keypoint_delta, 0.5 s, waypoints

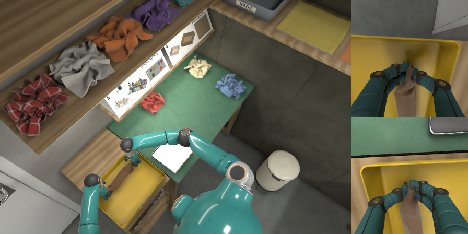R -227 1382 512, 0 100 -1, 79 0 -61, 0, tips 0 -9 143, 12 7 145, -12 9 145. L -371 1381 327, 0 100 0, -79 0 62, 1, tips 0 10 144, 12 -8 145, -12 -9 146. Base. Camera 1422, 1 86 51, 100 -1 0

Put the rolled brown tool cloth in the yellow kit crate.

R497502502497499501489501506t500518491i500487494m500485493 L494502504498499501491500507t500480489i500514493m500516493 B500500500
